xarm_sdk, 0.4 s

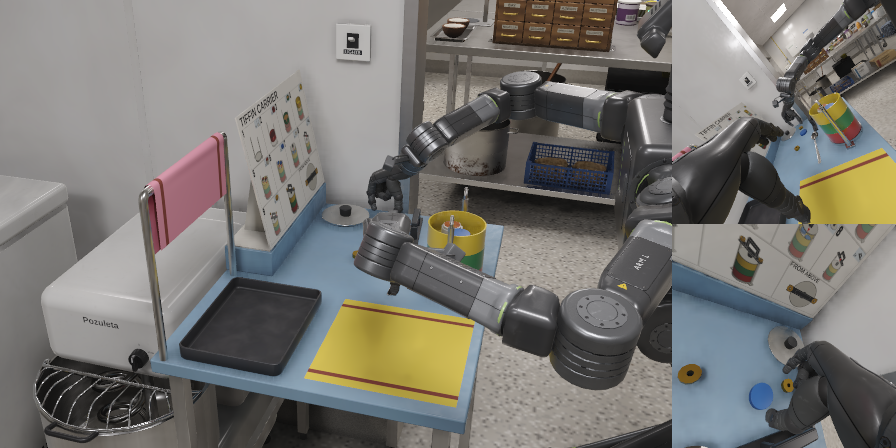R 574 -203 895, -1 0 -100, 87 -48 0, 36, tips 14 12 125, 15 82 125, 7 44 74, -10 40 66, -21 39 59. L 449 249 1029, 9 -49 -86, -15 85 -50, 96, tips 15 12 123, 21 -106 124, 4 -106 125, -13 -107 122, -28 -104 102. Base. Camera 234 1314 1642, 26 -85 -45, -96 -29 0
right.set_servo_cartesian([573.9, -203.3, 894.8, -179.8, 0.3, 61.0])
right.set_gripper_position(320)
right.move_thumb(14.4, 11.7, 124.7)
right.move_index(14.8, 82.0, 125.4)
right.move_middle(6.6, 43.7, 74.1)
right.move_ring(-9.9, 40.2, 65.8)
right.move_little(-21.0, 39.1, 59.1)
left.set_servo_cartesian([449.0, 248.9, 1028.8, -149.9, 0.1, -169.9])
left.set_gripper_position(850)
left.move_thumb(15.0, 12.0, 123.1)
left.move_index(21.1, -105.7, 124.2)
left.move_middle(4.0, -106.2, 125.3)
left.move_ring(-12.6, -106.9, 121.5)
left.move_little(-28.2, -104.4, 102.2)
base.move(0.0, 0.0, 0.0)

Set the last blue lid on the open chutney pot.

right.set_servo_cartesian([573.7, -203.3, 868.0, -180.0, -0.2, 60.3])
right.move_thumb(14.6, 11.5, 124.7)
right.move_index(14.9, 81.4, 125.4)
right.move_middle(6.6, 43.7, 74.2)
right.move_ring(-9.9, 40.2, 66.0)
right.move_little(-20.7, 39.1, 59.1)
left.set_servo_cartesian([449.0, 249.0, 1028.7, -149.9, 0.1, -169.9])
